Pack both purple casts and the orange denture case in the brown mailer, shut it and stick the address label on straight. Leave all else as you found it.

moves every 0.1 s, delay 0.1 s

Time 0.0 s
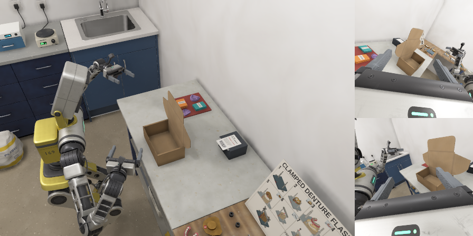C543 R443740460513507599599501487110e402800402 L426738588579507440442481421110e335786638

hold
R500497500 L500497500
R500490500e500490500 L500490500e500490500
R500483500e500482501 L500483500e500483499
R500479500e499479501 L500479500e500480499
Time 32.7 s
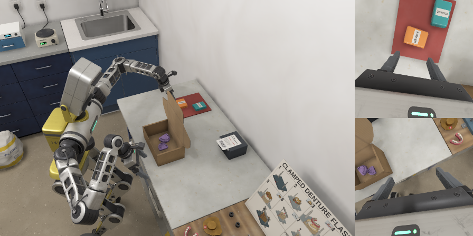C543 R462761450553585508514500401110e408754391 L494787609533594512535500406071e412744635

L536506513500505501500
L524504507
L512501502
hold
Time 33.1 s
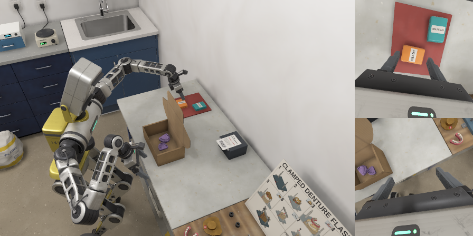C543 R462761450553585508514500401110e408754391 L505789613532594510531500405071e419743631

hold
L500500499
hold
L500500500500501500524
hold
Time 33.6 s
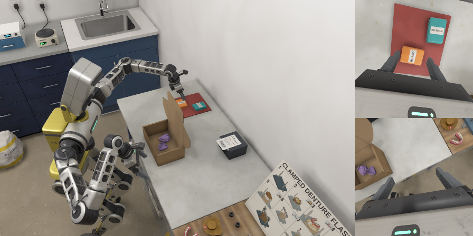C543 R462761450553585508514500401110e408754391 L505789613532594511531500405073e419743631

hold
hold
L500503499
L500515499
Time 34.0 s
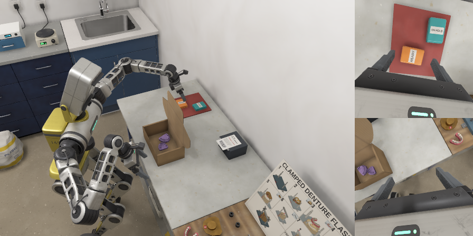C543 R462761450553585508514500401110e408754391 L505789613532594510530500405095e419743631

L499528500
L499534500
L500532500
L500524500
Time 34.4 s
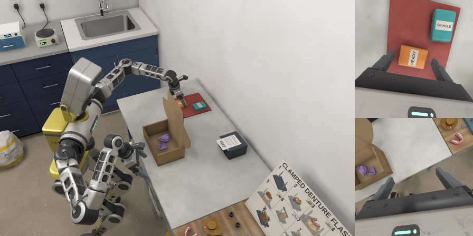C543 R462761450553585508514500401110e408754391 L505802613532594510530500405095e419747632

L500515500e499499500
L500507500e499497500
hold
hold
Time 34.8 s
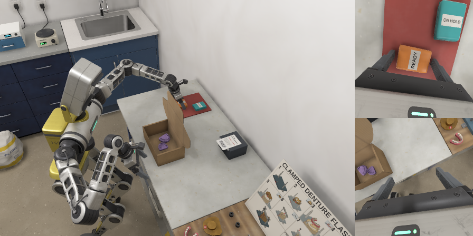C543 R462761450553585508514500401110e408754391 L505807613532594510530500405095e420746632

hold
L500500500500500500492
hold
L500500500500500500492
hold
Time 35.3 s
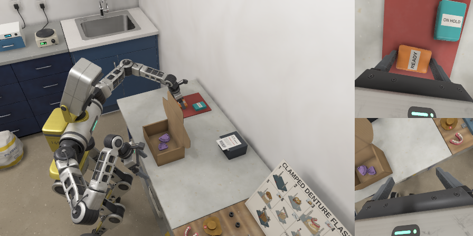C543 R462761450553585508514500401110e408754391 L505807613532594510530500405079e420746632

L500500500500500500492
hold
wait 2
L500491500500500500492
L500476500
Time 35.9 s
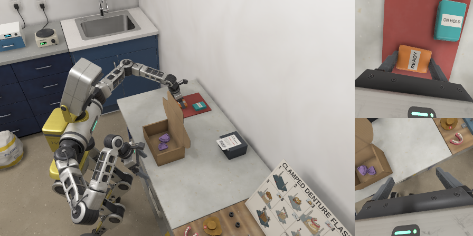C543 R462761450553585508514500401110e408754391 L505806613532594510530500405077e420746632

L493465495500502500500
L481462487500507500500
L469467480500512500500
L461476476500515500500
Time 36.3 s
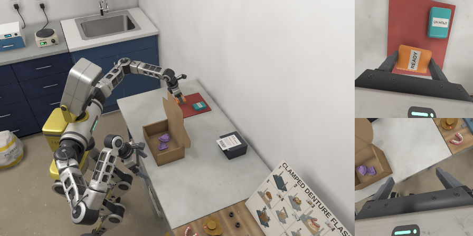C543 R462761450553585508514500401110e408754391 L501794611533594509526500403077e416744633

L457483472500516500500
L456486470500517501500
L458487468500518501500
L459488465499518501500
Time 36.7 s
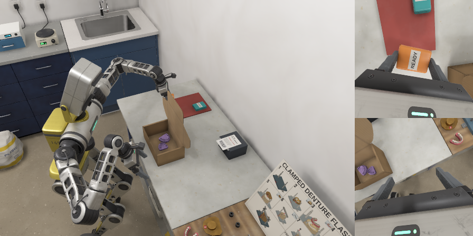C543 R462761450553585508514500401110e408754391 L484785599535594501503500400077e406747638

L462489461499518501500
L466491457500519501500
L471494453500519500500
L476497450500518500500e517487494
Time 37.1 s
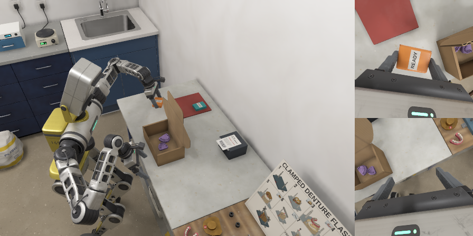C543 R462761450553585508514500401110e408754391 L466780580533594491473501404077e404746638

L482499447499518501500e526481489
L490500445499518501500e535478483
L498501444499519501500e541478477
L504501444499519500500e543480471
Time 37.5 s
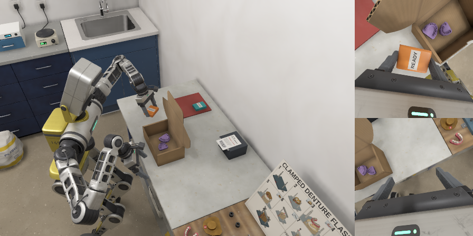C543 R462761450553585508514500401110e408754391 L460779558529594483448500414077e418737631

L510500445499518500500e542482467
L515500447499518500500e540485463
L519500448500518500500
L522500449499518500500
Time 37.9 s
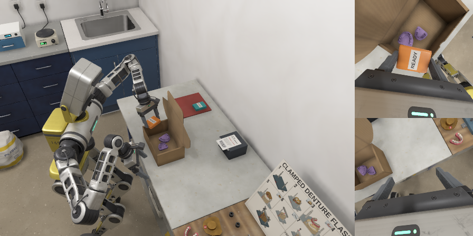C543 R462761450553585508514500401110e408754391 L465779535523594476427500432077e435731616

L523500449499517500500
L524500450499517499500
L521499454499515499500
L517500464499512500500
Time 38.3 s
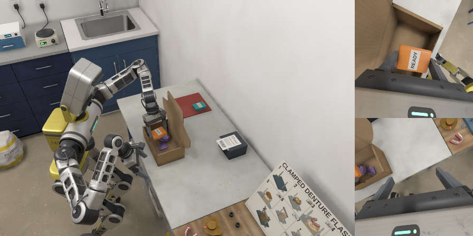C543 R462761450553585507514500401110e408754391 L473779516517594471414500450077e446730602

L512500477499508500500
L506500489499504499500
hold
L500500500500500500500
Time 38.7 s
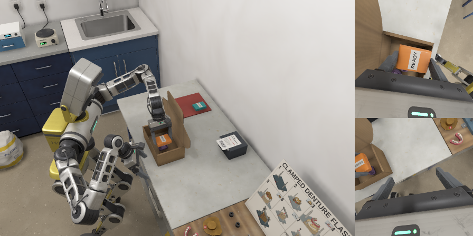C543 R462761450553585508514500401110e408754391 L478779505514594468408500461077e451731592

hold
hold
L507510505e500502502
L513520508
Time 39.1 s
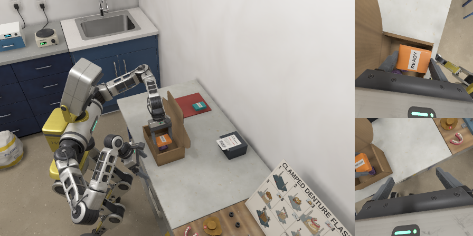C543 R462761450553585508514500401110e408754391 L478779505513594468408500461077e451731592

L510531507
L504538503
L500541500
L500540500
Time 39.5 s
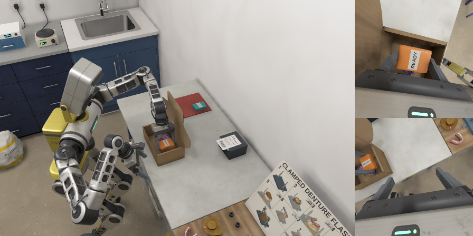C543 R462761450553585508514500401110e408754391 L482791508513594468408500461077e452737593

L500533500
L500523500
L499515500
L499509500
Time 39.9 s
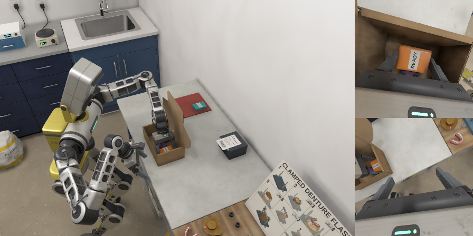C543 R462761450553585508514500401110e408754391 L482806508513594468408500461077e453744593

L500505500
hold
hold
L500502500500500500514
hold
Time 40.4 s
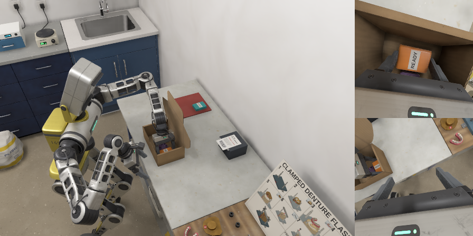C543 R462761450553585508514500401110e408754391 L482808508513594468408500461077e453745593

hold
hold
L501498500
L501491500
L500481500
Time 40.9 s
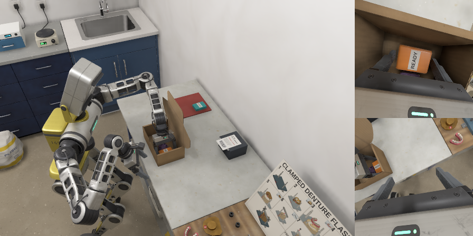C543 R462761450553585508514500401110e408754391 L482808508513594468408500461091e453744593

L500467500e497481500
L500455500500499500500
L498449503500497500500
L495451508500493500500
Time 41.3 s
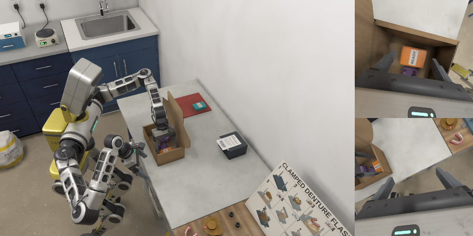C543 R462761450553585508514500401110e408754391 L482795508514594468408500461091e452738593

L491465513499488499500
L489479518499484499500
L487486520499483499500
L487488520499482498500
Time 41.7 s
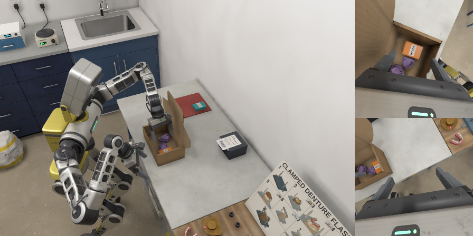C543 R462761450553585508514500401110e408754391 L479779513520593470416501446091e447730599

L487490520499482498500
L487490521499482498500
L488489521499482499500
L487489521499482499500e485489513
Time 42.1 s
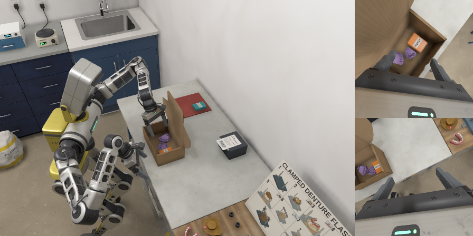C543 R462761450553585508514500401110e408754391 L472774523531592476436502423091e440725608

L487490521499482499500
L487490521499482498500
L487489521499482498500
L487489521499482499500
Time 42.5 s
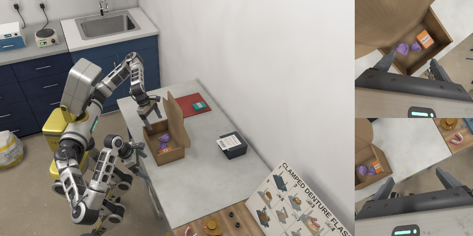C543 R462761450553585508514500401110e408754391 L467769531538591483456501410091e435722612

L486489521499483499500
L487490521499483499500
L489491518500485499500
L492494513500489499500
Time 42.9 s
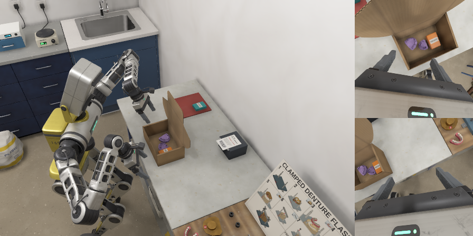C543 R462761450553585508514500401110e408754391 L461764541544589493484500401091e428720617

L495497506
L498499502500498500500
hold
hold
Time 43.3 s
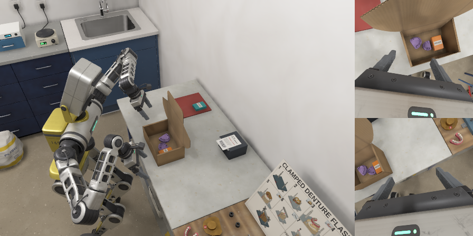C543 R462761450553585508514500401110e408754391 L459763544545589496491500400091e427719617

B499500500
B491500500
B476500500
B460500500
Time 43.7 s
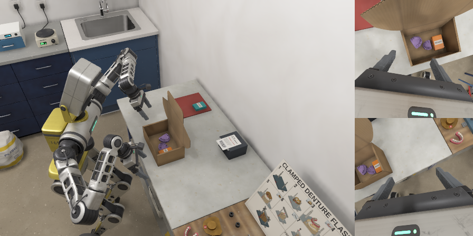C543 R460761450552585508514500401110e407754391 L457763544545589496491500400091e426719617

B451500500
L499499500 B450500500
B457500500
B471500500
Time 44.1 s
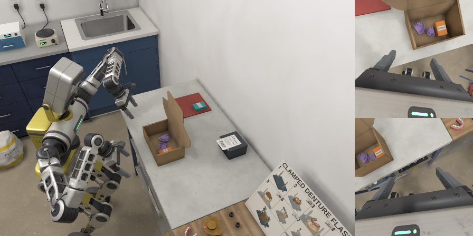C543 R437761453553584508514500401110e384754393 L434763546545589496491500400091e402719620

B488500499
B499500495
B503500487
B502500477
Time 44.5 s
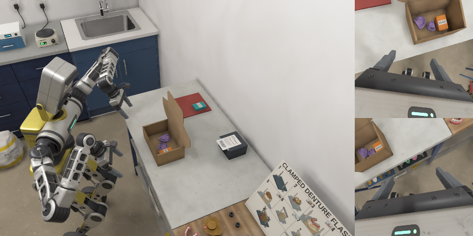C543 R434761452553585507513500401110e380754393 L432763546545589496490500400091e400719620

B500500468
R499500499 L500500499 B499500459
B499500451
B499500443
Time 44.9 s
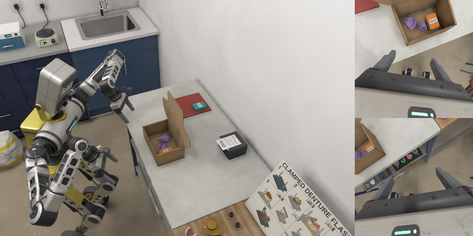C543 R425761440553585500500500400110e364754389 L435763533544589490478500402091e413719611

L500500500500501500500 B500500437
L500500500 B500500431
B500500426
L500500499 B500500422
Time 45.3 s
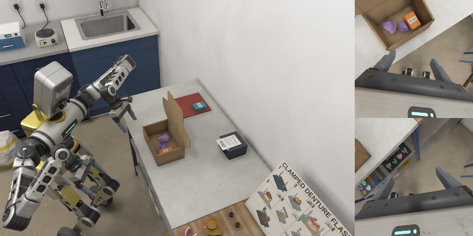C543 R408761424552585490480500402110e337754386 L437763513541589481458500409091e431719593

R499500499 B500500420
B500500419
B500500419
B500500419
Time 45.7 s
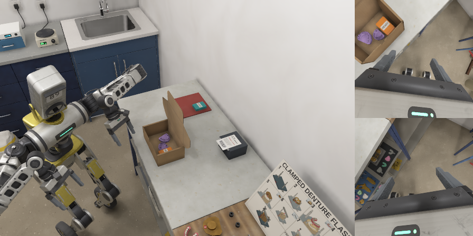C543 R387761411549585479460500408110e313754389 L434763492536589473439500420091e444719575

B500500421
B500500424
B500500429
B500500434
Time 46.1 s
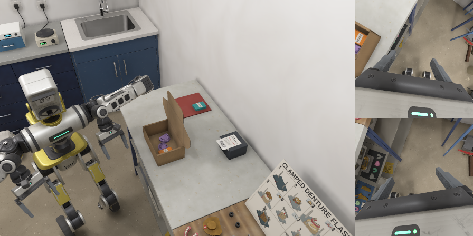C543 R361761403543585468440500420110e284754398 L426763470529589465423500437091e455719548

R501500500 B500500440
B500500447
B500500455
L501500501 B500500463
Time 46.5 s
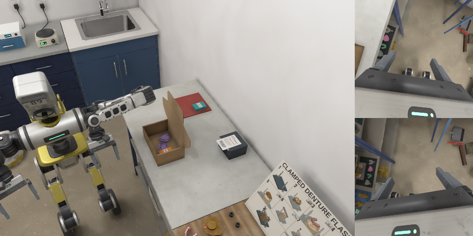C543 R341761400536585461427500432110e264754410 L416763456522589461413500451091e459719526

B500500472
R501500500 B500500481
B500500491
R501500500 L500500501500499500500 B506500498
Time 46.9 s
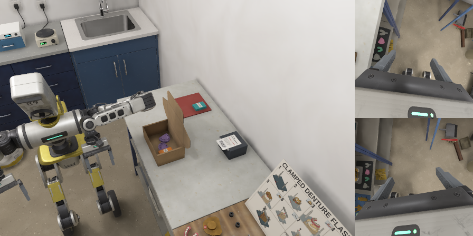C543 R333761401533585458422500438110e255754417 L412763450519589459409500458091e460719516

B518500501
B534500500
B547500500
L501501498 B554500500
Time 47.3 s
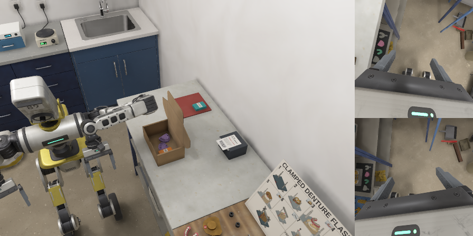C543 R338761389533584458422500438110e260754405 L417763439520589459410500457091e465719504

B555500500
B551500500
B541500500
B527500500
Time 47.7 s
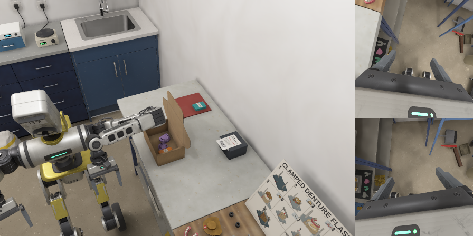C543 R347761370533585458422500438110e267754389 L426763420520589459410500457091e472719487

B511500500
B501500503
B498500509
B499500517
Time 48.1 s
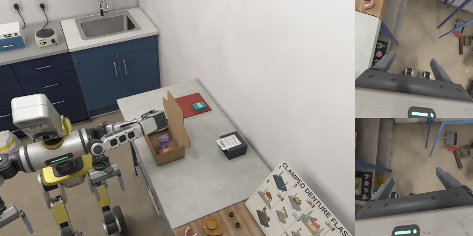C543 R349761367534585459422500437110e271754382 L428763417520589459410500456091e475719482

B501500524
R501500500 B502500531
B502500537
B502500543
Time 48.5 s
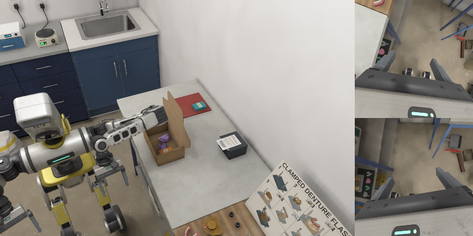C543 R358761366537585461427500431110e277754377 L433763423523589461414500450091e475719490

L501500501 B502500549
B503500554
R501500501 B503500560
B503500565
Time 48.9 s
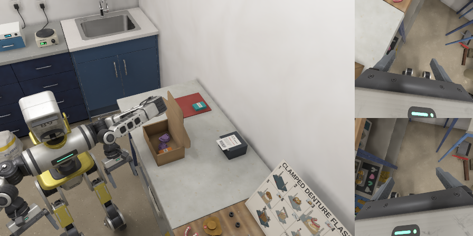C543 R376761367542585467439500421110e294754366 L442763435529589465422500437091e473719506

B502500569
B503500573
B503500576
B503500579
